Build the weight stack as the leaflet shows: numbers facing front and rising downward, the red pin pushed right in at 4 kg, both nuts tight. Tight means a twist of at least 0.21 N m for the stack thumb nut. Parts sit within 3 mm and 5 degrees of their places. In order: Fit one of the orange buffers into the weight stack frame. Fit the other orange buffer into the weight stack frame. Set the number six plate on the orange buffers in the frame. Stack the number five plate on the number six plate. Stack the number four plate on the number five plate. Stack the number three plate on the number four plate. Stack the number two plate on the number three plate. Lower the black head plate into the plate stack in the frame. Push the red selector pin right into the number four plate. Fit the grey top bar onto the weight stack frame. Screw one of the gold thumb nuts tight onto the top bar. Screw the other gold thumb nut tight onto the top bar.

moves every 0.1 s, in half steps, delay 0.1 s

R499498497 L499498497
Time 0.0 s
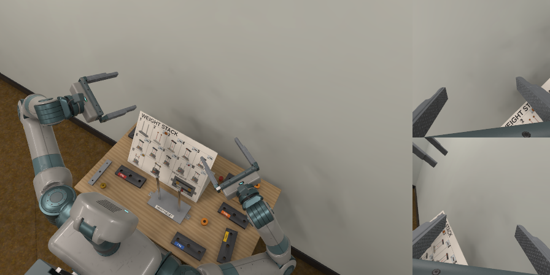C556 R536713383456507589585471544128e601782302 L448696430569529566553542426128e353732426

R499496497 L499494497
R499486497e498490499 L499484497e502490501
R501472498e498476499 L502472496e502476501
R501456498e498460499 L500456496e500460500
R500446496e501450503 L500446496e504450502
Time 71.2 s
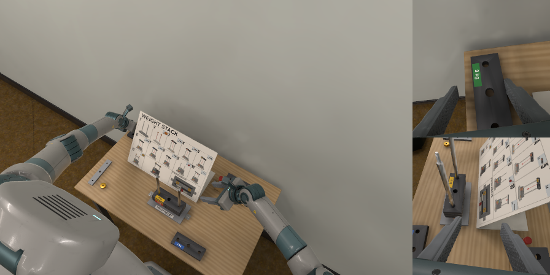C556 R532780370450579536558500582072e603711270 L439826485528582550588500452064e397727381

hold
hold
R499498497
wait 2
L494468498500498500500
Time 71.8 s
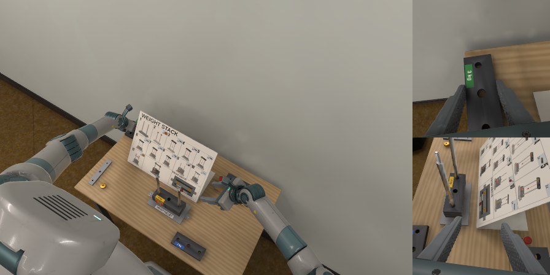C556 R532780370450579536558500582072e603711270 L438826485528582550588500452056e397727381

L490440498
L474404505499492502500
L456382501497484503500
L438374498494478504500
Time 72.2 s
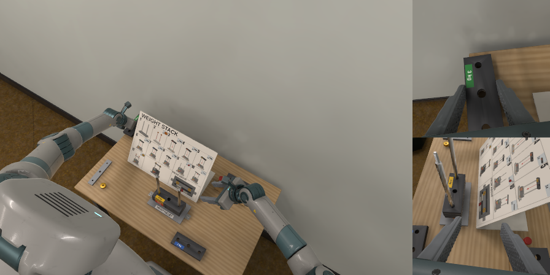C556 R532780371450579536558500582072e603711270 L435818485525583550589500455056e384723381

L431374493494474504500
L433380479494472504500
L442386461495472502500
L461398432497474501500
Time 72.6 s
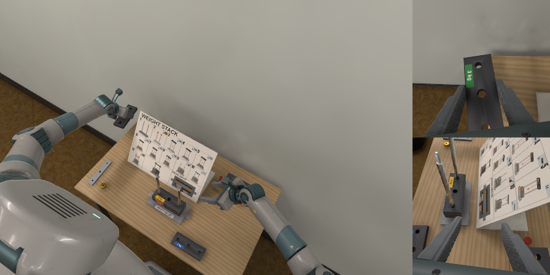C556 R532780370450579536558500582072e603711270 L422798483514586549596502470056e367715379

L480414406500476500500
L505436388503482499500
L521454379504486500500
L533472377505490498500
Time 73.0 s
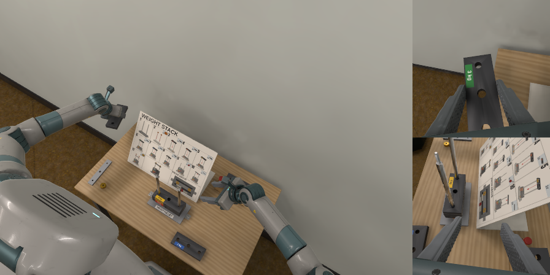C556 R532780370450579536558500582072e603711270 L419785467506587550599502484056e354712372

L539482378505492498500
L541486379505492498500
L540486380505492498500
L535488400505494498500
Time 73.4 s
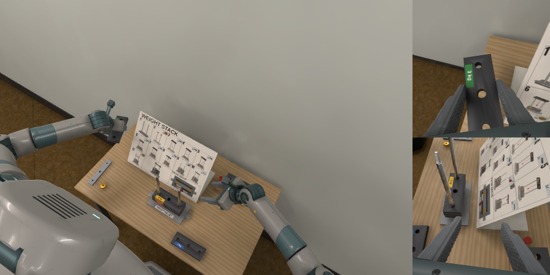C556 R532780370450579536558500582072e603711270 L426784445504585552599502490056e350716365

L526490422505494498500
L520492441
L520492446503496499500e503494508
L521494448503496499500e501456544
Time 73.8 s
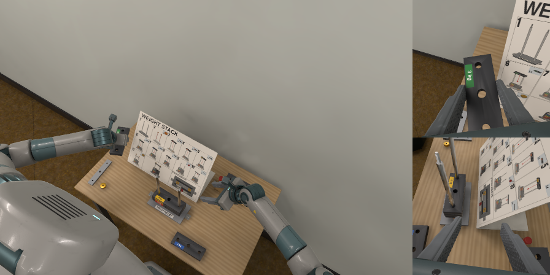C556 R532780370450579536558500582072e603711270 L430784431503584554600501493056e350719362

L517494457503496499500e504428571
L508498464501496498500e508418577
L507498468501496498500e518420577
L503498471500494500500e526420578
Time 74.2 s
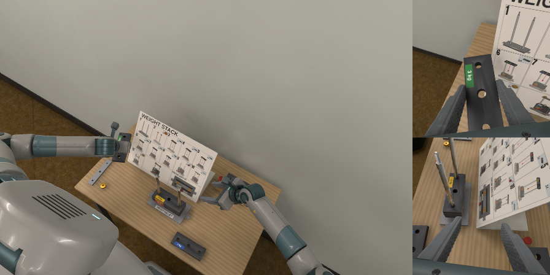C556 R532780370450579536558500582072e603711270 L433785424502583556600501496056e351706374

L506498470e538424576
L503498471500496500500e544424572
L504498469500496500500e551432566
L504498469502494501500e559440563
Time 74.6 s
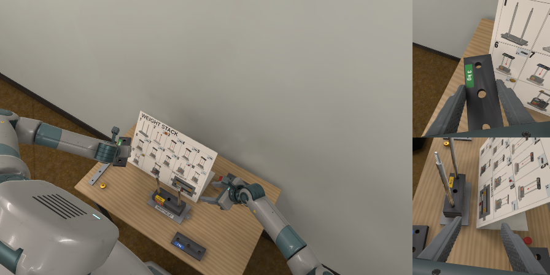C556 R532780370450579536558500582072e603711270 L434786419500583556600500499056e357693387

L505498467502494501500e568444560
L506504459502490501500e587452562
L508512449502488501500e595470554
L512518440502486501500e587502536
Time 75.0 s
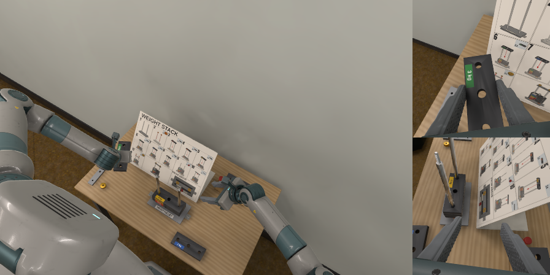C556 R532780370450579536558500582072e603711270 L435788413498583556600500504056e371685397

L514526430502482501500e576538516
L514542413502474501500e576574499
L515560400503468499500e580598485
L512572397501464498500e578606474
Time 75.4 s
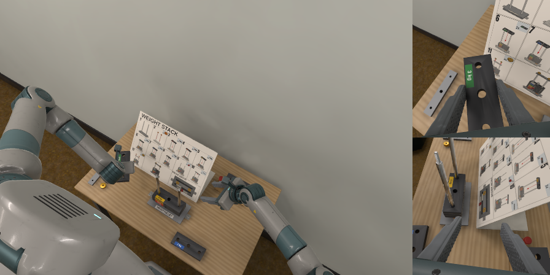C556 R532780370450579536558500582072e603711270 L437795400489582556598501518056e385696398

L510580401500462500500e572608462
L509584404500462500500e565606453
L507586414500466500500e557596450
L503586434501474498500e543580453
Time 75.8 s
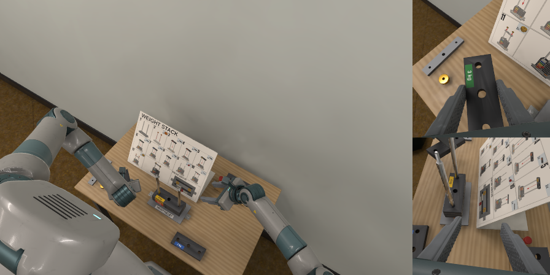C556 R532780370450579536558500582072e603711270 L439811383476582553591500541056e397715390

L502578458501484498500e531558461
L500562478500492500500e520538472
L501538492e513520484
Le507508494
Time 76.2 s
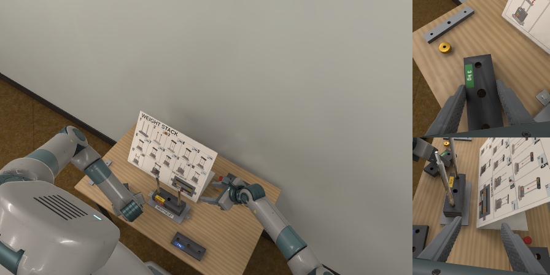C556 R532780370450579536558500582072e603711270 L439825376471582550587500550056e401724384

hold
hold
L499502497500500500520
hold
